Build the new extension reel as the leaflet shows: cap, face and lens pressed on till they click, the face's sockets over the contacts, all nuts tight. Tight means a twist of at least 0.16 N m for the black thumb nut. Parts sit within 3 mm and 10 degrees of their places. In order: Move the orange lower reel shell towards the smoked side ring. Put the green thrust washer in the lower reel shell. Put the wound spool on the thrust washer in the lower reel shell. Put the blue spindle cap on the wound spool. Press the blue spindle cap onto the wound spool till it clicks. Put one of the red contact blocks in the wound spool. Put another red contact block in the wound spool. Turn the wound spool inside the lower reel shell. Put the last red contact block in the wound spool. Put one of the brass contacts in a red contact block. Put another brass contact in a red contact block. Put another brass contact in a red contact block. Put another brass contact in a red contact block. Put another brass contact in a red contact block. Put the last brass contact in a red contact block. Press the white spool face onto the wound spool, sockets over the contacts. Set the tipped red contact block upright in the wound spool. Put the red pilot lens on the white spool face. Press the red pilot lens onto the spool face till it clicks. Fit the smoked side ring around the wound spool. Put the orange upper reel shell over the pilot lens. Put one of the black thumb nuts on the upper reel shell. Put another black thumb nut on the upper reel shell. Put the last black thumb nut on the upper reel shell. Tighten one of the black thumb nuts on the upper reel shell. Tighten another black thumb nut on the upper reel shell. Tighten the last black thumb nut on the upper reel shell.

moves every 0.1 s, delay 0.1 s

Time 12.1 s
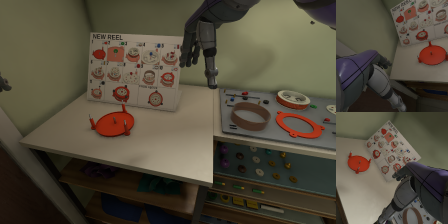C536 R513530324500600500465500594096t515488623i521606624m504606625r487607622e591513295 L416537307500600500535500406096t515512623i521394624m504394625r487393622e385523230 E480536

hold
E490499
E465497
E433495
E410493
E408493
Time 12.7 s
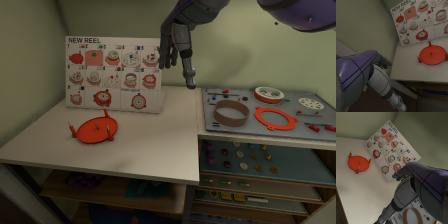C535 R493530325500600500447500585096t515488623i521606624m504606625r487607622e575513312 L401537289500600500553500415096t515512623i521394624m504394625r487393622e386523206 E468535

E429495
hold
hold
hold
hold
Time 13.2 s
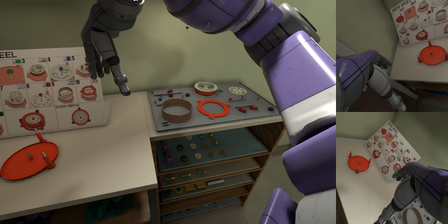C534 R468531320500600500428500569096t515488623i521606624m504606625r487607622e551513328 L388538263500600500572500431096t515512623i521394624m504394625r487393622e394524179 E454534

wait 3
Lm500502500
Li498500500m500519499r500511501
Li496500500m500544485r500542494
Li495500500m501554462r502563467
Lm502539457r503549448
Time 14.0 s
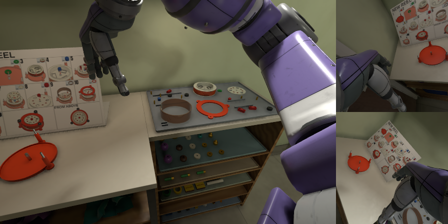C534 R468531320500600500428500569096t515488623i521606624m504606625r487607622e551513328 L388538263500600500572500431080t515512623i517394624m505441608r488440612e394524179 E454534

Li498500500m502516471r502521457
Lr501502478
Lm500501494r500499492
Li500501500m500500495
R510505508500501500500 L501505512500506500500t500494502i500506502r500500499
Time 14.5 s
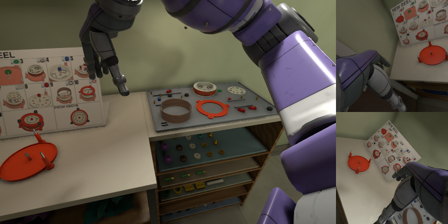C534 R468531320500600500428500569096t515488623i521606624m504606625r487607622e551513328 L388538263500600500572500431071t515512623i515395624m506457576r490459566e394524179 E454534

R526513520500503500500 L502513531500514500500t500489501i500511501
R539519530500504500500 L503520546500521500500t500489501i500515501
R543522533500504500500 L503523551500524500500t500489500i500511500
R543523532500504500500 L503525551500524500500t500489500i500510500
R542524532500504500500 L503526551501524500500t500489500i500511500
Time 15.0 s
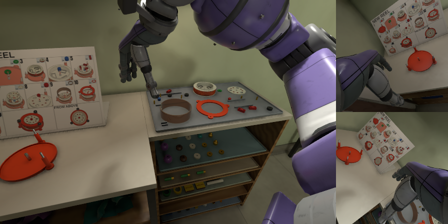C534 R486540334500600500432499573096t515488623i521606624m504606625r487607622e571523324 L389547283501600499545499411046t515496625i515413626m506456574r490460566e394529193 E454534

R541527532500505500500 L503527550501523500500t500489500i500511500
R540529531500505500500 L503529548501523501500t500490500i500511500
R539531530500504500500 L503531547501522501500t500490500i500512500e512512539
R539532530500504500500 L502533547501522500500t500491500i500506500e516511542
R539533530500504499500 L502533548501522500500t500491500i500506500e521508547
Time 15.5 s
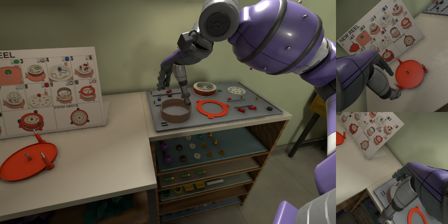C534 R506555350500600500438500578096t515488623i521606624m504606625r487607622e591531311 L391562308500600499506499400021t515480625i515431626m506456574r490460566e399535214 E454534

R538531528500504500500 L502532546501522500500t500495499i500509498r500500499
R530524522500503500500 L502530538501518501500t500499500i500502500r500501500
R515512511 L502529526501512501500t500495499i500505499r500501500
L501524514501506501500t502479494i503518494m500500498r500500498
L500512505t500498500i500498500m499500500r500499500
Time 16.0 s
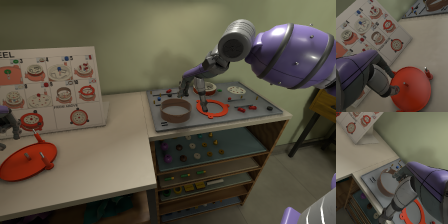C534 R518564359500600500441500581096t515488623i521606624m504606625r487607622e597532304 L392577324500600500479500402003t516468623i516442623m506456574r490460565e412538234 E454534

Lm500500501
Li498488503m500500501
R500500500
L502506500
L507518499t500501500
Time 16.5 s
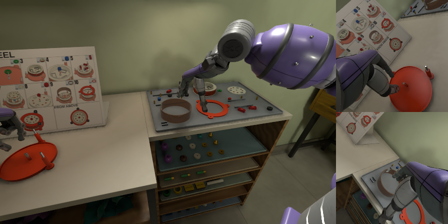C534 R518564359500600500441500581096t515488623i521606624m504606625r487607622e597532304 L392578325500600500479500402012t515472624i515434625m506456574r490459566e412539234 E454534

L509524499499501500500
L506522499
L503516500
L501516500
L500511500
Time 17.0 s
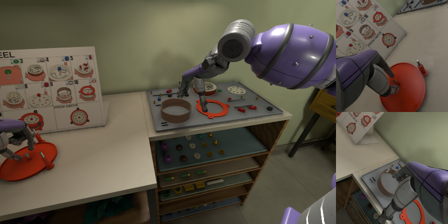C534 R518564359500600500441500581096t515488623i521606624m504606625r487607622e597532304 L395588324500600499478499402012t515473624i515434625m506456574r490459566e412545233 E454534

L500506500
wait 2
Lt500497500i500502500
Lt500495500i500504500
Li500504500
Lt500496500i500504500
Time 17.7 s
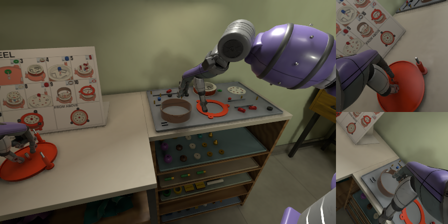C534 R518564359500600500441500581096t515488623i521606624m504606625r487607622e597532304 L395590324500600500478500402007t515469624i516437625m506456574r490459566e412546233 E454534

Lt499496500i500505500
Li500505500
Lt500496500
Lt501497499i501503499
Lt501493498i501508498m500500498r500500498
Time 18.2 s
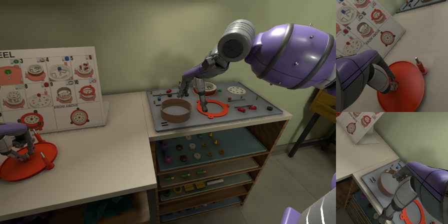C534 R518564359500600500441500581096t515488623i521606624m504606625r487607622e597532304 L395590324500600500478499402000t515464624i516443625m506456574r490459566e412546233 E454534

Lt501489496i502511496m500500497r500500497
L500499500t500491497i501509497m500500497r500500497
L500494500t501491497m500500497r500500497
L500486500m500500497r500500497
L500470500m500500497r500500497
L503458501500499500500m500500497r500500497
